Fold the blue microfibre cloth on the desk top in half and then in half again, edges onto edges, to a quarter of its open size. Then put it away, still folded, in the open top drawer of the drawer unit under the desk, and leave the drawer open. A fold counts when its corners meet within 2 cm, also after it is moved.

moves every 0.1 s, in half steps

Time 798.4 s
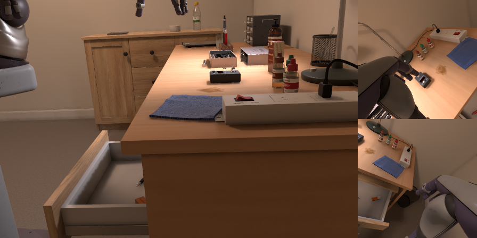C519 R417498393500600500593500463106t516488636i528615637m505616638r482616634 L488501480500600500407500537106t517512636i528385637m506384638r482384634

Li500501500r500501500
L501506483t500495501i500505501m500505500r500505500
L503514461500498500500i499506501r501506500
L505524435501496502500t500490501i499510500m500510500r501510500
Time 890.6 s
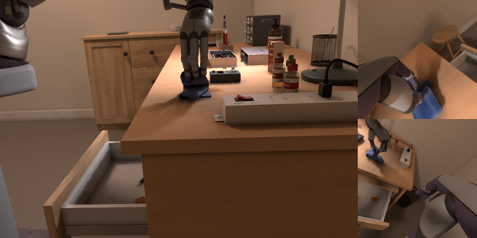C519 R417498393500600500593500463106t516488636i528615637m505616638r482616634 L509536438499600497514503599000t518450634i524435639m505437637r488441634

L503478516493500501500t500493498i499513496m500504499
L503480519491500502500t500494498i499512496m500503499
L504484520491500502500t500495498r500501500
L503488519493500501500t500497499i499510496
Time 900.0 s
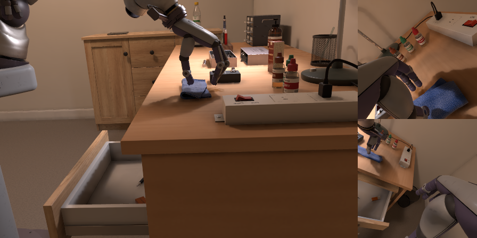C519 R417498393500600500593500463106t516488636i528615637m506616638r482616634 L515544443499600500401499513043t516478637i525420638m506419638r485418634

L501520502
L500512500t500498500i500502500m500503500r500503500
L497504500t500496500m500501500r501506500
L496502501t501487498i499507499m500504499
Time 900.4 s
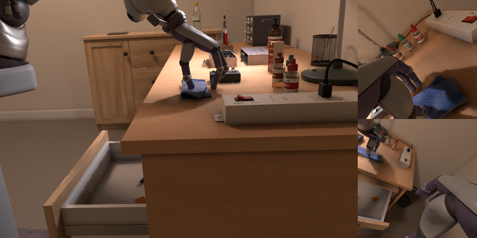C519 R417498393500600500593500463106t516488636i528615637m506616638r482616634 L514546444500600500401500513039t517476637i525421638m506421638r486422634

L496500501t500496500i500504500m500504500
L496500501t500496500m500502500r500503500
L496500501t501488497i499507498m500505499r500504500
L494500500t502474492i499515496m500509497r500505500
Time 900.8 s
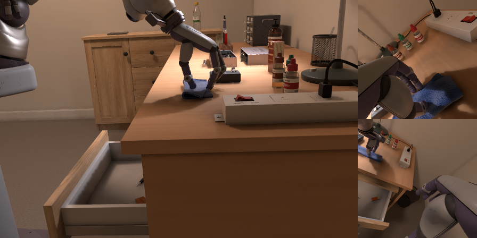C519 R417498393500600500593500463106t516488636i528615637m506616638r482616634 L513546444500600500401500513021t517465635i524428637m506426637r486427634

L494500500t503471489i499518495m500511497
L496500501i499513496m500509498r500504500
L496500501t502485494i499511497m500506499r500504500
L496500501t502485494i499512496m500505499r500504500
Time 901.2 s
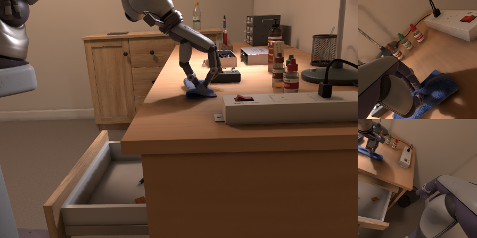C519 R417498393500600500593500463106t516488636i528615637m506616638r482616634 L512546444500600500401500513000t518452632i524435636m506435635r487432634

L494500500t502484493i499513496m500505499r500504500
L496500501t502483493i499515495m500506499r500504500
L496500501t502482492
L496500501i499516494m500506498r500503500
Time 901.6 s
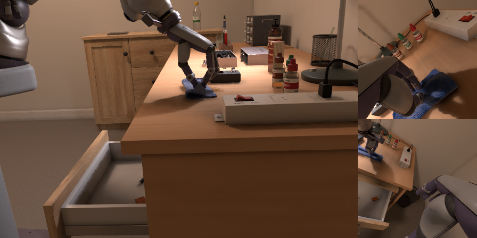C519 R417498393500600500593500463106t516488636i528615637m506616638r482616634 L511546444500600500401500513000t518452633i524435637m505437636r487436634

L496500501t502481491i499517494m500507498r500503500
L496500501t502480491
L497498500i499518494r500502500
L499496498t502479490m500507497r500502500
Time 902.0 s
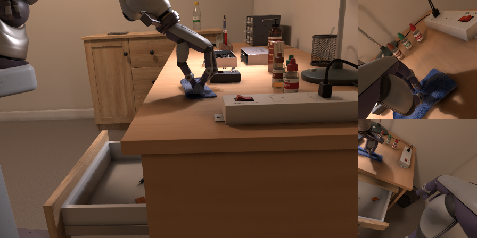C519 R417498393500600500593500463106t516488636i528615637m505616638r482616634 L511546444500600500401500513000t518452633i524436637m505438636r487439634

L497490500t502478490i498519493m500508497r500502500
L496486501
L493482501t502477489i498519492r500501500
L493480501i498520492m500509496r500502500
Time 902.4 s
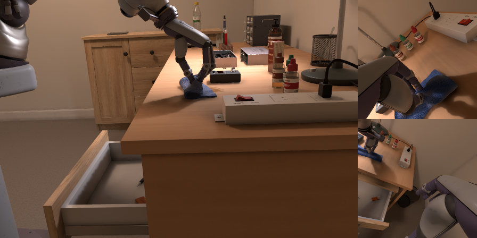C519 R417498393500600500593500463106t516488636i528615637m505616638r482616634 L509542444500600500401500513000t518452634i524436638m505438637r487441634

L496486501t502476489
hold
hold
L500500500t502476488i498521491m500510496r500501500
L497498500
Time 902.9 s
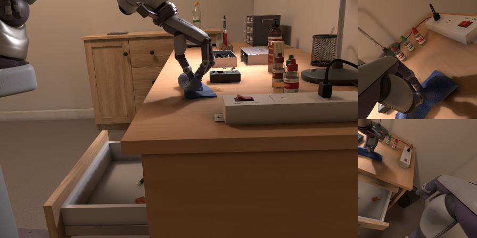C519 R417498393500600500593500463106t516488636i528615637m505616638r482616634 L509541444500600500401500513000t518452634i524436638m506439637r488443634

L486484499500494497500t502475488i498522491
L472470498500488494500
L455474496499482490500m500510495
L442490497498478488500r500501500
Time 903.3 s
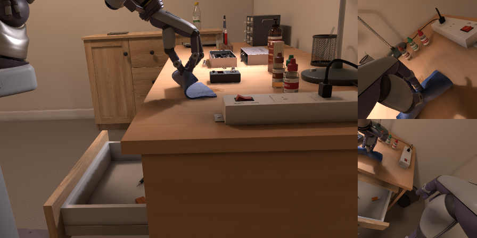C519 R417498393500600500593500463106t516488636i528615637m506616638r482616634 L502536444505600500400505503000t518452634i524436639m506439638r488443634

L441502495499478490500
L448510494502482493500
L462514495502488496500m500511495
L475514498502492499500i498522491
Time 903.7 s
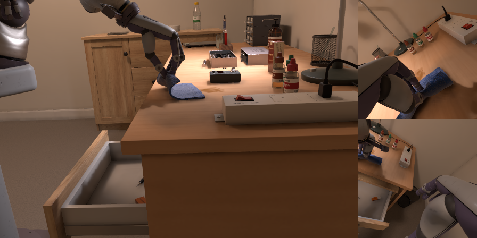C519 R417498393500600500593500463106t516488636i528615637m506616638r482616634 L492538443510599501401510490000t518452634i524436639m505439638r488444634

L489508499
L497502500500498500500t503474487
Li498523491
Lr500501500
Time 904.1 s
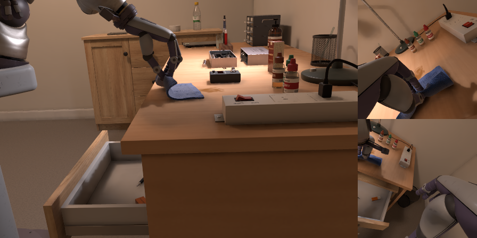C519 R417498393500600500593500463106t516488636i528615637m505616638r482616634 L491539443511599501401511489000t518452635i523436639m505439638r488444634

L502500499500500503500i498523490
L508492501501498510500t503473487m500511495
L518484503499494517500
L531486505497490524500
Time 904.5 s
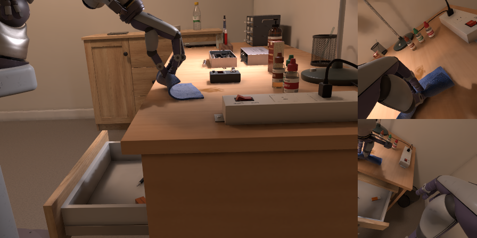C519 R417498393500600500593500463106t516488636i528615637m505616638r482616634 L493537443501600500401501486000t518452635i523437639m506439638r488445634

L541492508496490527500r500501500
L546504508497490521500t503472486i498523490
L543516508497490515500m500511494
L532522507498492507500
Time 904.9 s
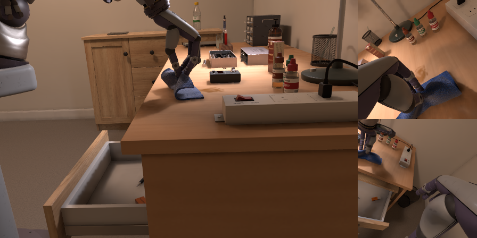C519 R417498393500600500593500463106t516488636i528615637m505616638r482616634 L502539445486599497403486479000t517452635i523437639m506439638r488446634

L524524506
L514522504
L506518500
L503510500500498500500
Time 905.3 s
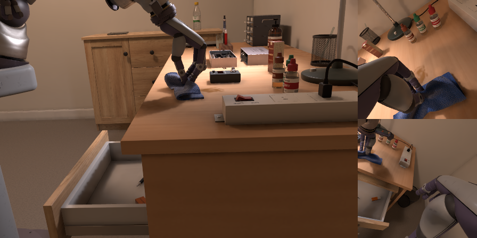C519 R417498393500600500593500463106t516488636i528615637m506616638r482616634 L505543445486599497404486478000t517452635i523437639m506439638r488446634

hold
hold
L496500493500512500500
L494502487500520500500
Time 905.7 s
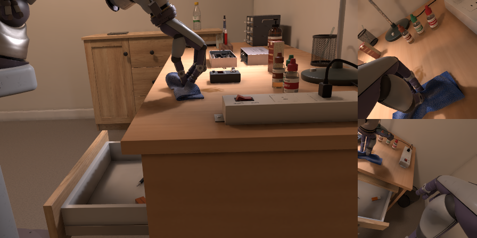C519 R417498393500600500593500463106t516488636i528615637m505616638r482616634 L504543444486599497403486483000t517452635i523437639m506440638r488446634

L495506491500514500500
L497508497500506500500
L499506498
hold
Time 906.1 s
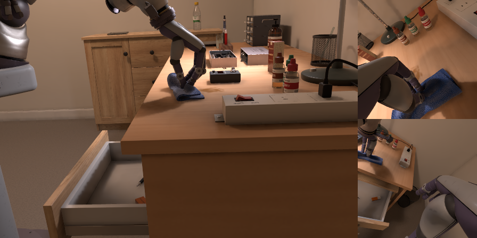C519 R417498393500600500593500463106t516488636i528615637m506616638r482616634 L504545443486599498402486487000t518452635i523437639m505440638r488446634

L500500500
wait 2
L500496497500502500500
L502492496500504500500
L502496496500504500500
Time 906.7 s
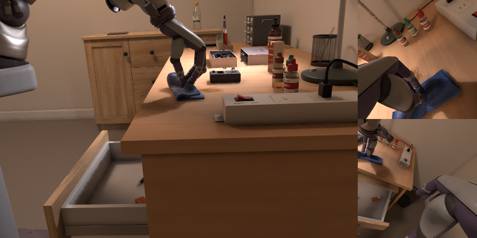C519 R417498393500600500593500463106t516488636i528615637m506616638r482616634 L504544443486599498402486489000t518452635i523437639m506440638r488446634

L502502496500504500500t503473486
L503506497502504496500t502481491i499517493m500507496r500497500
L504508499501502492500t500495498i499508497m500502498r499494500
L504506499499500490500t499511502i500496499m500493500r499487501
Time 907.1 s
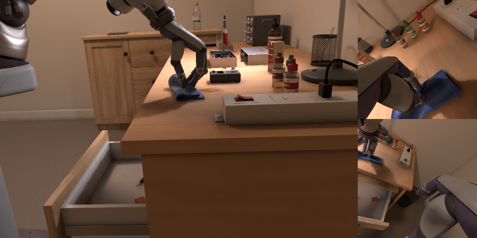C519 R417498393500600500593500463106t516488636i528615637m506616638r482616634 L505545443490599499401490491000t518453635i524436639m505439638r488442634

L503500500501500492500t499508502i500501499m500498500r499493500
L506498500501500492500t499514502i500495499m500493500r499492499
L506498500499500490500t499506501i500498500m500498500r500498499
L504500502501500492500t500508500i501493500m500493500r499493500
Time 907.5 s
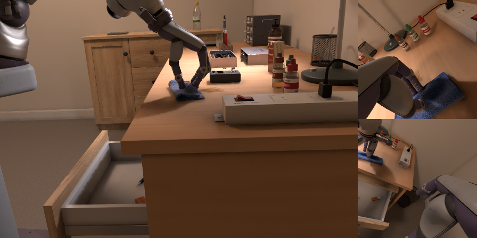C519 R417498393500600500593500463106t516488636i528615637m505616638r482616634 L506545443497600500400497491016t516465637i524433638m505433638r487433634

L504498502501500492500t500500499i500499500m500499500r500498500
L506500500t500505500i501494500m500494500r499493500
L506498500500500500500t500509500i501491500m500491500r499491500
L506482500499500511500t500509500
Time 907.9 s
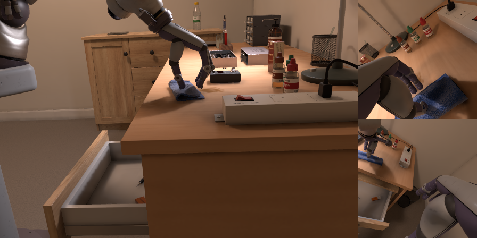C519 R417498393500600500593500463106t516488636i528615637m505616638r482616634 L507544443498600500400498491031t516472637i525425638m506424638r486424634

L506466500498500520500t500501500i500499500m500499500r500500499
L503466500499502517500t500502500i500498500m500498500r500498500
L499474498499508508500
L497478503500520503500t500505500i500496500m500495500r500495500
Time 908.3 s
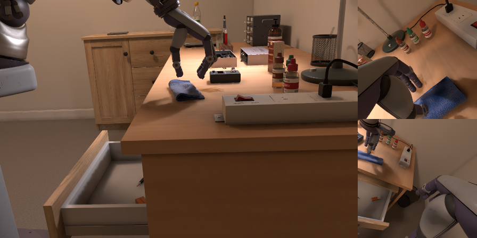C519 R417498393500600500593500463106t516488636i528615637m506616638r482616634 L507537443488599499401488496037t516475637i525422638m506421638r486421634

L495484504500530500500t500502500i500499500m500499500r500499500
L497490505500534500500t500504500i500496500m500496500r500496500
L497492505500536500500t500502500i500498500m500498500r500498500
L495494507499536498500t500504500i500496500m500496500r500496500
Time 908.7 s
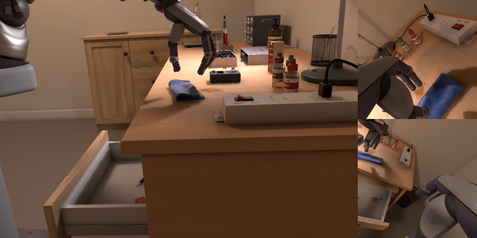C519 R417498393500600500593500463106t516488636i528615637m505616638r482616634 L507535444489599503403489522044t516479637i525418638m506418638r485417634

L494494505499538498500t500502500i500499500m500499500r500499500
L495496507499536498500t500504500i500496500m500497500r500497500
L497496505499536498500t501502500i500498500m500499500r500498500
L497496505499536498500t501503500i500497500m500497500r500497500
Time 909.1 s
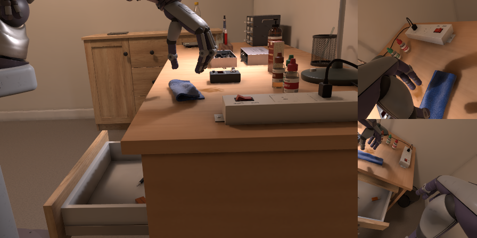C519 R417498393500600500593500463106t516488636i528615637m506616638r482616634 L505534445491600505413490548050t516482637i526415638m506415638r485415634

L497498505499538498500
L495500507499536498500
L495500507499536498500t500501500r500499500
L495500507497538500500
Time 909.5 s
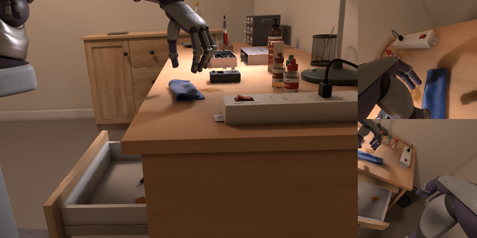C519 R417498393500600500593500463106t516488636i528615637m505616638r482616634 L505534447495600506430492571054t517484637i526414638m506413638r485413634

L495502507496536498500
L495502507496536498500
L495502507496536498500
L495502507496536498500
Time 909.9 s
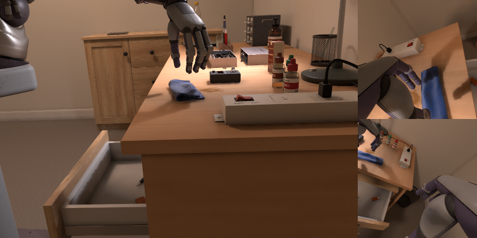C519 R417498393500600500593500463106t516488636i528615637m506616638r482616634 L504534448498600504452495588054t517484637i526414638m506413638r485413634

L495502507496538498500
L495502507496538498500
L495504507494536500500
L497504505496528501500
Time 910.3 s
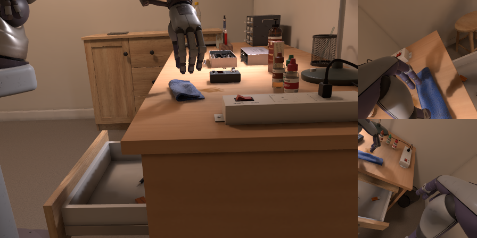C519 R417498393500600500593500463106t516488636i528615637m505616638r482616634 L503534450500600501478499598054t517484637i526414638m505413638r485413634

L497502505497522500500
L498502504
L500502500498504501500
hold
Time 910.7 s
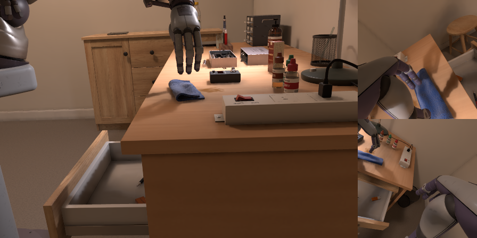C519 R417498393500600500593500463106t516488636i528615637m505616638r482616634 L502535450500600500487500599054t517484637i526414638m505413638r485413634

L500500500
L500500497
L502510480
L503520463497500500500
L504526458496500498500
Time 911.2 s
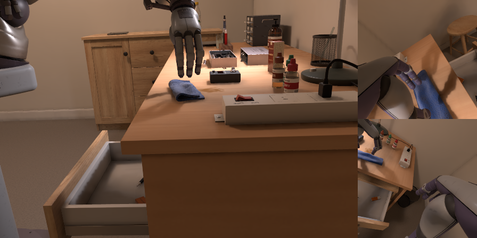C519 R417498393500600500593500463106t516488636i528615637m506616638r482616634 L503537446500600499487501599054t517484637i526414638m506413638r485413634

L502528459496500498500
L501528473
L502526490
L500524497
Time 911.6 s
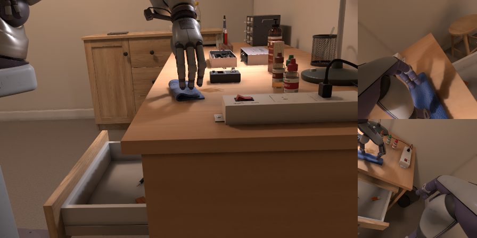C519 R417498393500600499593500463106t516488636i528615637m505616638r482616634 L503543440500600497487503599054t517484637i526414638m506413638r485413634

L500522500
L500518500
L500514500t500497500i500502500m500502500r500503500
L500512497t500491499i500505499m500503499r501506500
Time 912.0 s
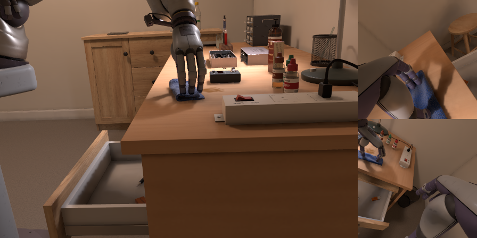C519 R417498393500600500593500463106t516488636i528615637m505616638r482616634 L503546440501600497487503599053t517484637i526414638m506414638r485413634

L500510497t501481497i499510498m500506498
L500510494t502470493i499516497m500509498r500504500
L499510493t503468491i499518496m500511498r500504500
L499508493t502476493i499516497m500510499r501506500
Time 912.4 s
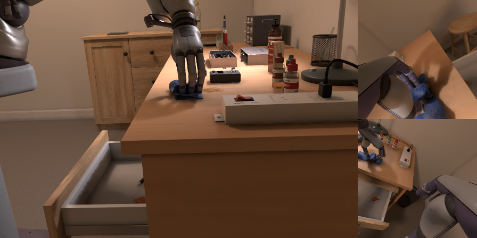C519 R417498393500600500593500463106t516488636i528615637m506616638r482616634 L503547438501600497487503599016t518458631i524428635m506423636r486420634

L500506494i499512498m500509499r501507500
L502504496t501493498r501507500
L502506496t500494499i499508499m500505500r501506500
L500506494t500496500i499506499m500504500r501506500
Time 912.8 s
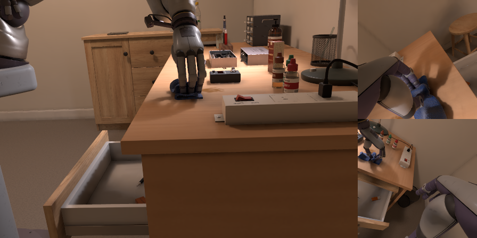C519 R417498393500600500593500463106t516488636i528615637m506616638r482616634 L504547437501600497487503599007t518454632i524433636m506430635r486428634

L500506494t500495499i499507498m500504500
L500506494t500493498i499508498m500504500r500504500
L499506493t501490497i499509498m500505500r500503500
L499508493t502483493i499513496m500507498
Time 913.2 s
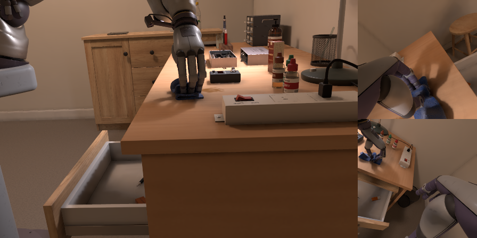C519 R417498393500600500593500463106t516488636i528615637m505616638r482616634 L504546436501600497487503599006t518456633i524434637m505433636r487433634

L499508493t502480492i499514495m500507498r500502500
L499506493t502479491i499515494m500507497r500502500
L499506493t502479491r500502500
Lt502479491i499516494m500508497r500502500
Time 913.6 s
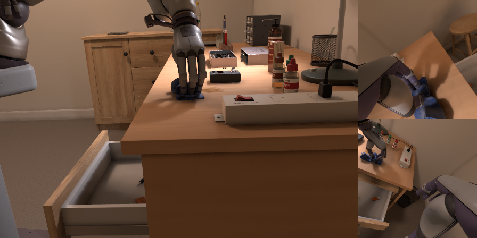C519 R417498393500600500593500463106t516488636i528615637m506616638r482616634 L504546435501600497487503599004t518454633i524434637m505434636r487435634

L500506497
Lt502478490i499517494m500509497r500502500
L499506498
Li499518493
L499504498t502477490m500509496r500501500
